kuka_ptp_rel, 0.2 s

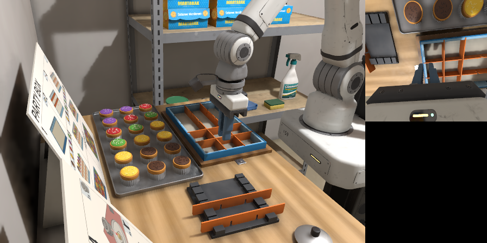R joints -13 14 124 -1 42 8, 460 90 857, 0 -1 -100, 9 -100 1, 13. Torso joints 381. Base. Camera 760 723 1250, -25 -85 -46, -96 27 2

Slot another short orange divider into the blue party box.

PTP_REL {A1 -6.53, A2 2.97, A3 -4.59, A4 -0.22, A5 1.67, A6 7.04}
